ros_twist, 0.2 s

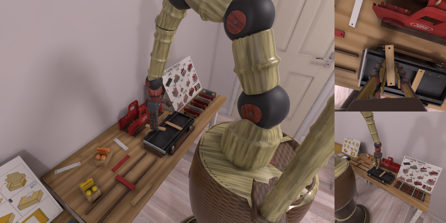R 462 -254 105, 0 1 -100, 5 -100 -1, 21. Base. Camera 156 475 799, 25 -76 -60, -95 -32 1

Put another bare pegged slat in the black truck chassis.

twist: {linear: {x: -0.143, y: -0.199, z: -0.016}, angular: {x: 0.00, y: -0.01, z: -0.54}}
gripper: {position: 0.016}
cmd_vel: {linear: {x: 0.000, y: 0.000}, angular: {z: 0.00}}
